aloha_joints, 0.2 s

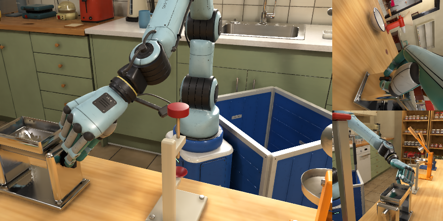R joints -48 -8 30 102 -83 29 63, 757 390 909, 50 -27 -82, 69 69 19, 6, tips 19 37 147, 20 69 149, 8 53 76, -12 50 68, -26 49 61. Camera 794 999 1279, -34 -84 -41, -92 38 -1
[-0.842, -0.147, 0.527, 1.789, -1.454, 0.498, 1.106, 0.05, 0.019, 0.037, 0.147, 0.020, 0.069, 0.149, 0.008, 0.053, 0.076, -0.012, 0.050, 0.068, -0.026, 0.049, 0.061]

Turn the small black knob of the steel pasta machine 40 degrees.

[-0.844, -0.313, 0.766, 1.763, -1.907, 0.535, 1.613, 0.00, 0.019, 0.044, 0.146, 0.020, 0.063, 0.146, 0.008, 0.053, 0.076, -0.012, 0.051, 0.066, -0.026, 0.050, 0.061]
